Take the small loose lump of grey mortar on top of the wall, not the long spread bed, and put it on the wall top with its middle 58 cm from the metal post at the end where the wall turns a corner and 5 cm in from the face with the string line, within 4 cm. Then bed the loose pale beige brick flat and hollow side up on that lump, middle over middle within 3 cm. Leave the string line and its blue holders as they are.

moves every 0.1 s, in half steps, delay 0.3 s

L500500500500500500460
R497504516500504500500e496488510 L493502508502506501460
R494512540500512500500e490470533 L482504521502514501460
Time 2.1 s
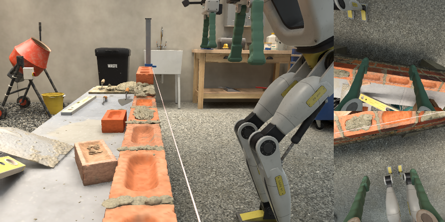C513 R541499530500600500493500600124e510406591 L545508408500600500507500400124e602395381

R489520567500520500500e485458554 L467506535502522504500
R485526590500526500500e484470571 L455506549503528505460
R484530600498530499500e482496591 L453508554505534504467
R485530603498530499500 L452508556506536505500
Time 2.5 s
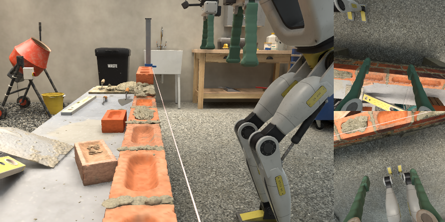C513 R540501538500600500501500600124e508400597 L541509412499600501498501400101e595391382

R485530603501530498500 L452510556506534505500
R484530600501530498500 L452510556505534507500
R486530602500530500500 L453510554505534507500
R487528603500530500500 L453508554508534507500
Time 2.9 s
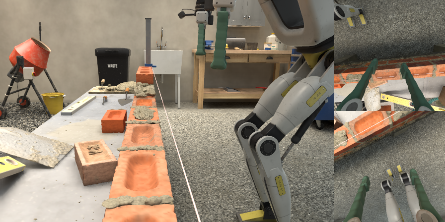C513 R537508560500600499524501597124e505402618 L530511424496600505472504404068e579385388

R490528603500532500500 L450508555508534507500
R490528603503532500500e525512609 L451510553505534507500
R493526603503530500500e533510608 L453510554505534507500
R497522604500530500500e546510614 L453508554506534505500
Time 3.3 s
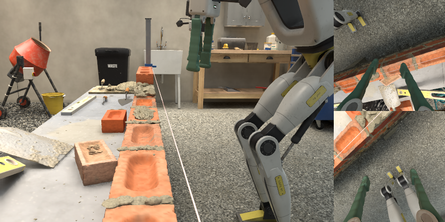C513 R534514583500600499546501589124e508407644 L520513436494599510448506415068e566384394

R502522605500532500500e557508618 L453508554505534507500
R502520605500532500500e566504613 L453508554505536507500
R505518605500530500500 L453510554505536507500
R506518606502530501500 L453510554505534504500
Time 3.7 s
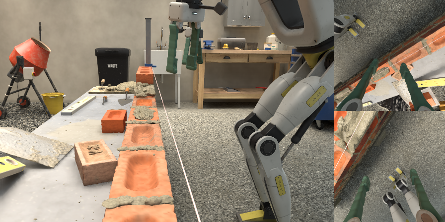C513 R533520606500600499566500575124e518409669 L509515448493599515427506432068e554384402

R509516606502530501500 L452508556506534505500e460520534
R512516605500530500500 L453508554505534507500e466528526
R513516604500532500500 L454510553505534507500e464524535
R512516605501532498500 L453510554505534507500e466528536
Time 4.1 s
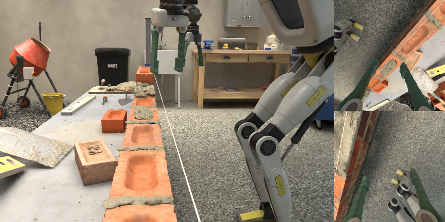C513 R534524629500600500582501558124e537410693 L499517461495598521411505454068e544387411

R510514601500530500500 L455510551505532507500e467532532
R508512592500526500500 L458508546503528505500e471526533
R510512574500522500500 L467508538503524503500e479526527
R505508555502516501500 L475504529503518503500e488530514
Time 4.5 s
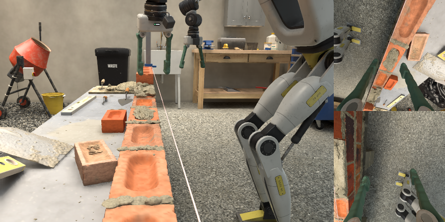C513 R537527652500600499593500537124e561409709 L488519473496597525402502479068e536393419

R504504532502510501500e532504509 L487504515503510503500e500524500
R501502511 L493500505e500512497
hold
L500500500
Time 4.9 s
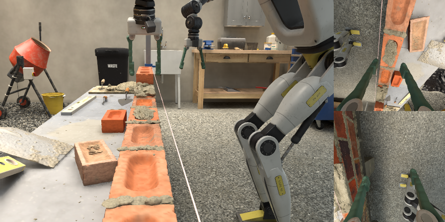C513 R538529665500600499597501525124e574409714 L483521479498596528400501493068e533399423

hold
R500500500
hold
hold
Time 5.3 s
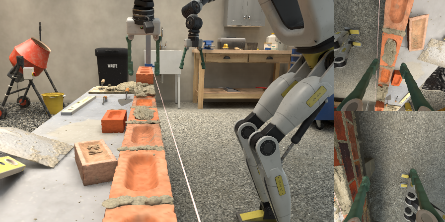C513 R539529665500600499597501524124e575410714 L483521479498596528400500493068e533399422

R500504500 L500498500
R500508500e503512500
R500510500e503518500 Le500502497
R502512501e501518498
R500512500500500500500e504518501
R502516501e502520501 Le503506497
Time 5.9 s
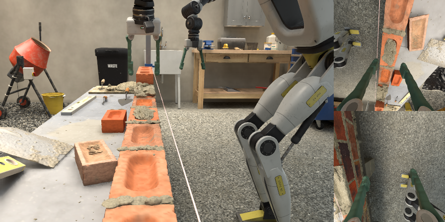C513 R539530665500600500597500524124e575412714 L483520479498596528400500493068e533399422

R502518501e500522500 Le502510494
R498520499e500522500
R500522500e503526500 Le502508494
R500526500e500528500 Le502510494
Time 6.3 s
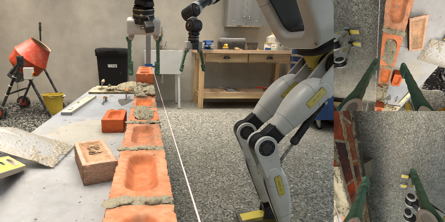C513 R539534665500600500597500524124e575416714 L483521479498596528400500493068e533401421

R500528500e500532500 Le502510494
R498528499500500500500e502534501 Le502510494
R500530500e502534501 Le501512493
R502532501e500534500 L500498500e502514491
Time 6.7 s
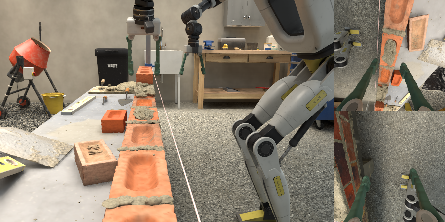C513 R539539665500600500597500524124e576422714 L483521479498596528400500492068e534403419

R500534500e500534500 Le504514493
R498536499e500536500 L500498500e504514493
R501540498e500538500 Le502514494
R500540500e497536500 Le502512494
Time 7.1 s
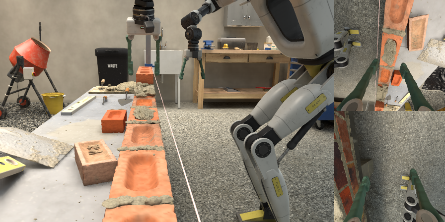C513 R539546665500600500597500524124e576430714 L483520479498596528400500492068e535406418

R500540500e499538502 Le502514494
R499540502e500540500 Le504518493
R502544501e499540502 Le504516493
R500544500e497540500 Le502518494
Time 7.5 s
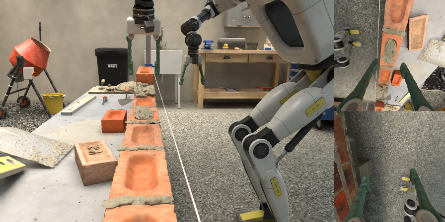C513 R539555665500600500597500524124e575438714 L483520479498596528400500493068e536409416

R500542500e497540500 Le502518494
R500540500e499538502 Le504518493
R498540499e499540502 Le504520493
R501540498e499540502 Le502520494
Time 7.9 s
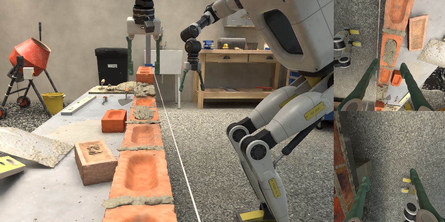C513 R539564665500600500597500524124e575447715 L483520479498596528400500492068e537413414

R500540500e499538502 Le504520495
R500542500e497540500 Le504520495
R500544500e497542500 Le502522494
R500536500e499536502 Le502520494
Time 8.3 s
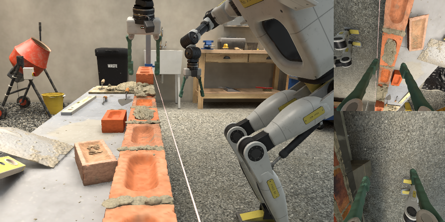C513 R539573665500600500597500525124e574456715 L483520479498596528400500492068e538417413

R500534500e499534502 L500500500e503520497
R500538500e496536502 Le504522495
R500544500e496542502 Le502526494
R499544502e496542502 Le501526496
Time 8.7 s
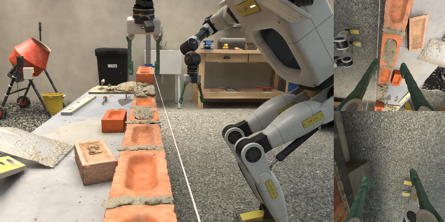C513 R539582665500600500597500524124e574464715 L483520479498596528400500492068e539422411

R502544501e496540502 Le503526497
R498542499e496540502 Le503526497
R501542498e496540502 Le503528497
R500542500e496540502 L500502500e501528498
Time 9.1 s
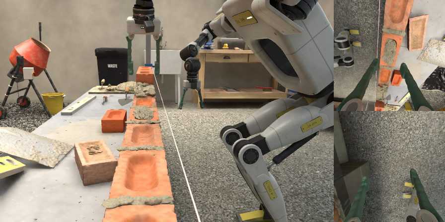C513 R539591665500600500597500524124e573473715 L483520479498596528400500492068e540427410

R497542500e496538502 Le501530498
R500540500e496536502 Le501528498
R500538500e496534502 Le500526500
R500536500e494532500 Le500526500
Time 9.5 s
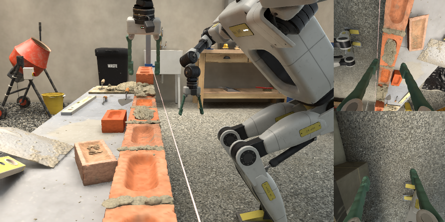C513 R539601665500600500597500524124e572482716 L483520479498596528400500492068e540434409

R500534500e494530500 Le499524502
R500532500e494528500 L500502500e500522503
R497530500e494526500 Le500522503
R500530500e494524500 Le500520503
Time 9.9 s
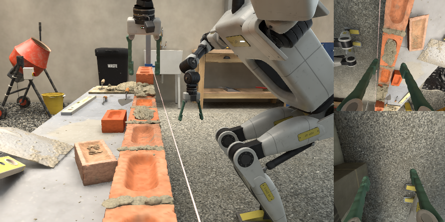C513 R539609665500600500597500524124e571489716 L483520479498596528400500492068e541439409

R500528500e496520499 Le500516503
R502526501e496518499 Le499514502
R500522500e497518500 Le497514503
R500520500e497516500 L500502500e500512503
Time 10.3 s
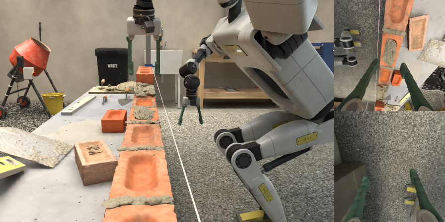C513 R538616665500600500597500524124e570494716 L483520479498596528400500492068e541444409

R498518499e496514499 Le500510503
R500518500e496512499 L500502500e499508502
R500516500e497510500 Le499506502
R500512500e497508500 Le500506503
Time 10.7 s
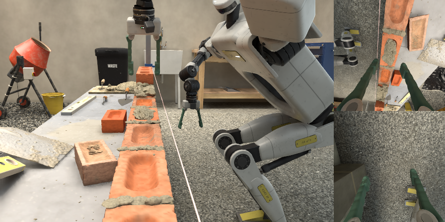C513 R538620665500600500597500524124e569498716 L483520479498596528400500492068e541446409

R500508500
R501506498
R500504500
hold
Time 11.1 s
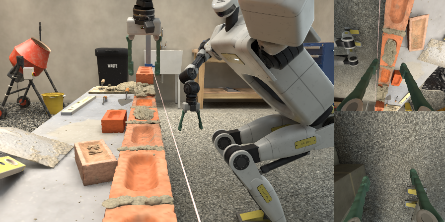C513 R538623665500600500597500525124e568499716 L483521479498596528400500493068e541447409

hold
L498526511493500499500
L496552526487500499500
L493576539482500500500
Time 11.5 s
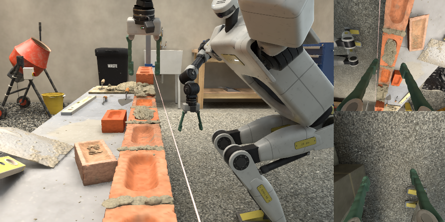C513 R539624665500600500597500525124e568500716 L483520479498596528400500493068e541447409

L492590540480500499500e433512556
L495590533483500498500e438522547
L497582524489500501500e447538528
L501570514e460546510
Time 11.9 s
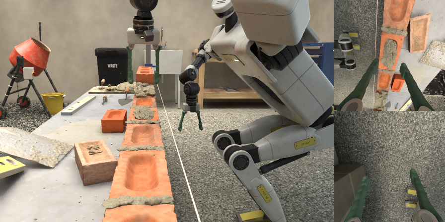C513 R539624665500600500597500525124e568500716 L482533485499599517400500493068e530448419

R500500500 L503560505e476540497
L503546500e488528492
L501532498e491520498
L500520500
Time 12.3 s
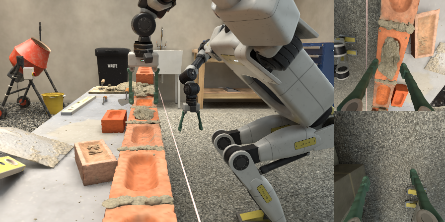C513 R539624665500600500597500524124e568500716 L482550490499600510400500493068e521456422

hold
L500504500500500500490
L500504500500500500490
L500504500500500500490
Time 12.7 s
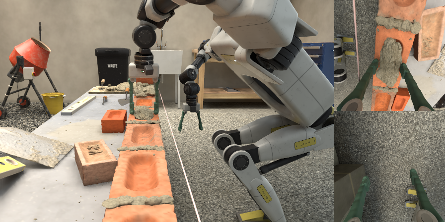C513 R539624665500600500597500524124e568500716 L482556490499599510400500493068e520459422

hold
L500506500500500500460
L500506500500500500490
L500506500500500500460
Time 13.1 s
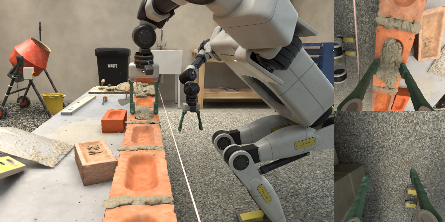C513 R539624665500600500597500524124e568500716 L482556490499600510400500493058e520459422

L500504500500500500460
hold
L503504500
hold
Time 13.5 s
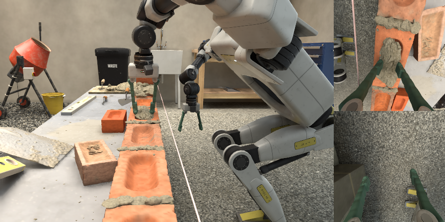C513 R538624665500600500597500524124e568500716 L481556490499600510400500493043e520459422

hold
hold
hold
hold
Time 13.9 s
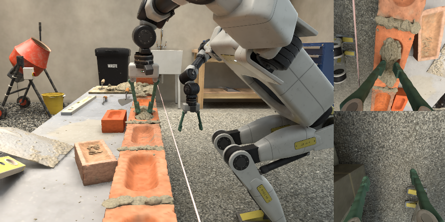C513 R539624665500600500597500524124e568500716 L482556490499600510400499492016e520458422

hold
hold
hold
L503504500
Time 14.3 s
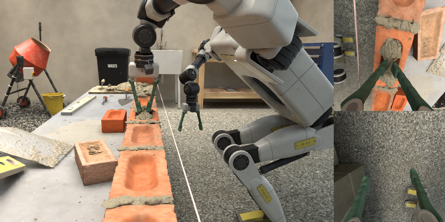C513 R539624665500600500597500524124e568500716 L482555490498600510400499492010e520458422

L502480494
L503452487
L502430470
L502422452
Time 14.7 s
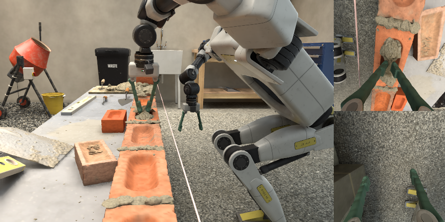C513 R538624665500600500597500525124e568500716 L482555490499600510400499493008e521457422

L502446428e556468466
L499478409e554484459
L500504405e544504456
L501520413e539504465
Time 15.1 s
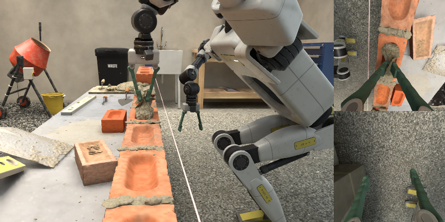C513 R538624665500600500597500524124e568500716 L482541481499599510400499493006e531450416

L500534442e521502481
L500544473497500500540
L501534490498502499540
L501520496498502499540
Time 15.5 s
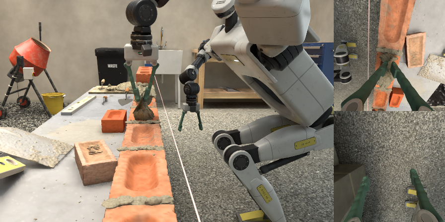C513 R539624665500600500597500524124e568500716 L482542463499599511400500492005e539451408

L499508502497500500540
L500502503497500500540
L500498503500500500528
hold
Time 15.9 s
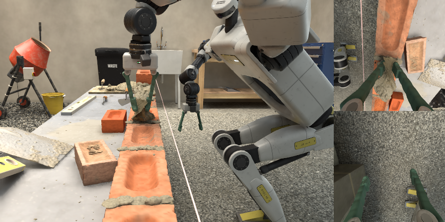C513 R538624665500600500597500525124e568500716 L482548460499599511400500493033e538453408

hold
hold
hold
L500500500500500500516
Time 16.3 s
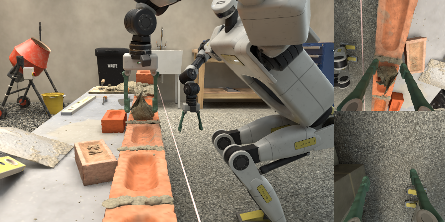C513 R538624665500600500597500524124e568500716 L482547461499599510400500493068e538453408

hold
hold
hold
L500502503
L499506513
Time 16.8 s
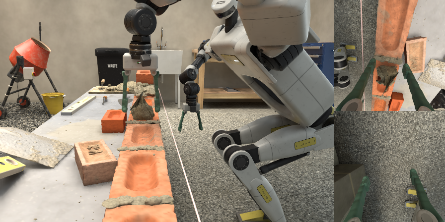C513 R538624665500600500597500524124e568500716 L482547461499599510400500493084e538453408

L499512526
L498514533
L497514534497500500500
L497514534
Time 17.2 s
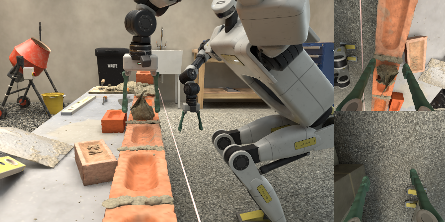C513 R539624665500600500597500524124e568500716 L482549464499599510400500493084e537453409

L498516536
L500516534
L498514533
L497514531
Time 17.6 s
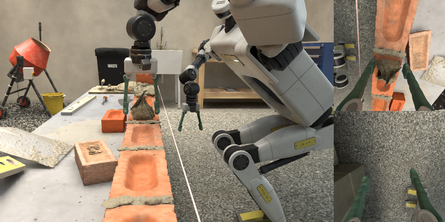C513 R538624665500600500597500524124e568500716 L481552471500600509400500493084e531452414

L499512528500500500500
L500506516
hold
L500500500
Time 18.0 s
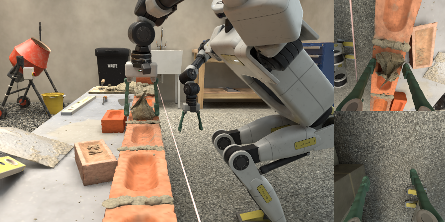C513 R538624665500600500597500524124e568500716 L481555478500600509400500493084e527453418

L500500500500500500460
L500500500500500500460
L500500500500500500460
L500500500500500500460
L500500500500500500460
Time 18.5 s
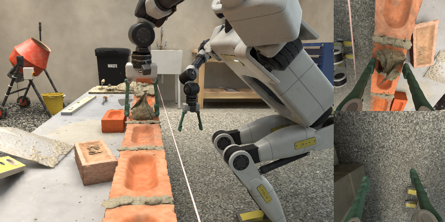C513 R538624665500600500597500524124e568500716 L481555479499600509400500493084e527453419

L500500500500500500460
L500500500500500500464
hold
hold
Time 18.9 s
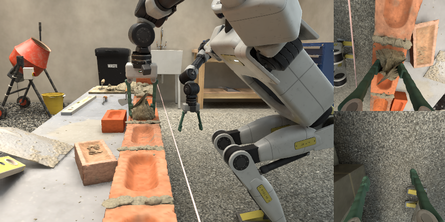C513 R538624665500600500597500524124e568500716 L481555479499600509400500493038e527453419

hold
hold
hold
hold
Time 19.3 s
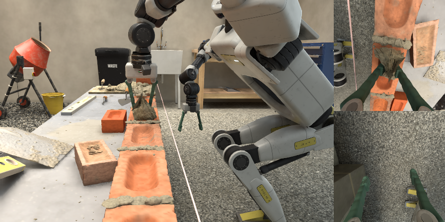C513 R538624665500600500597500524124e568500716 L481555479499600509400500493016e527453419

hold
L503476497500500500492
L505448491
L507422480e535470490
